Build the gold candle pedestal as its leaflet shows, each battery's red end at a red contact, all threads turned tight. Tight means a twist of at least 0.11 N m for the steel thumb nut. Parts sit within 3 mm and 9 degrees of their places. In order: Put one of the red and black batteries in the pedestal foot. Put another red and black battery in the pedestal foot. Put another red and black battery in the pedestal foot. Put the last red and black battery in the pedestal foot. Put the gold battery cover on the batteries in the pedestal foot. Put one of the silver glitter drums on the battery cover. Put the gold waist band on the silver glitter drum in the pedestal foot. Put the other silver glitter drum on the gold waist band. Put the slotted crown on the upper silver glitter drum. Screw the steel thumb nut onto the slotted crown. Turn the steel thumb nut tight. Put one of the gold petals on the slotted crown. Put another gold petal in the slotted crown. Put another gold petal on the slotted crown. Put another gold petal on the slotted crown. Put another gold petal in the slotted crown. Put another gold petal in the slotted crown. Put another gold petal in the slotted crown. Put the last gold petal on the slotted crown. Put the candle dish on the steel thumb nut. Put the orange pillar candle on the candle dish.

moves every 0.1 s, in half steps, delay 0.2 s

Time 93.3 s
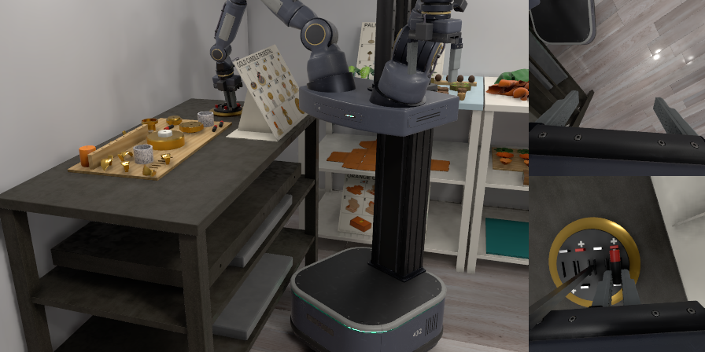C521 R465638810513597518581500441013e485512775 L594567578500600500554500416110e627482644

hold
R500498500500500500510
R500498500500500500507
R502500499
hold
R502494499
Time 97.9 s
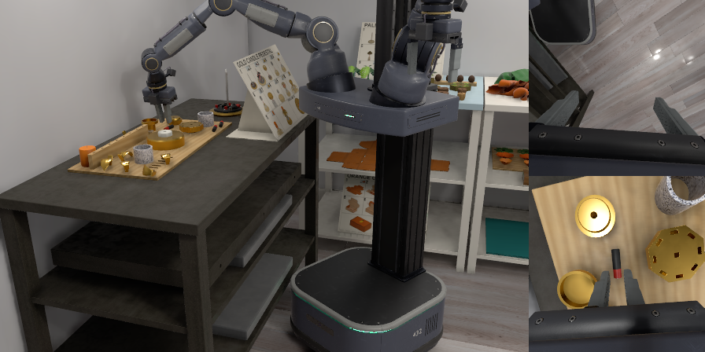C521 R409636749509598520591500458020e466532742 L594567578500600500554500416110e627482644

R502510501
R502510501
R500510500
R500510500
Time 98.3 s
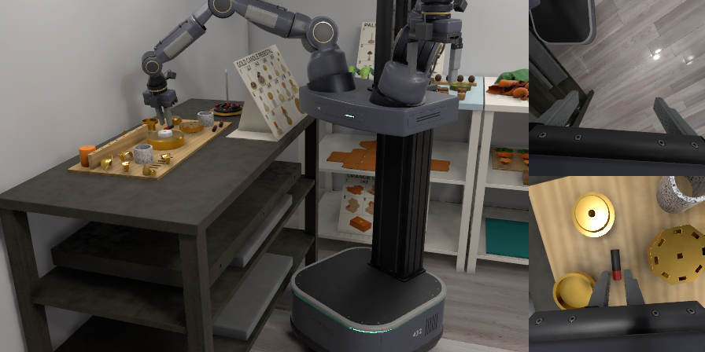C521 R409638749509597520591500458020e466534742 L594567578500600500554500416110e627482644

R502510499
R502510501
R502510501
R502508501
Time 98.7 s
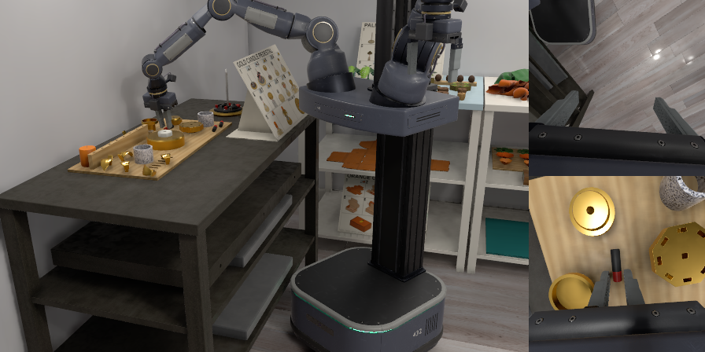C521 R408640749509598520591500458020e465535741 L594567578500600500554500416110e627482644

hold
hold
R502498499498502501487
hold
R502498501500500500500
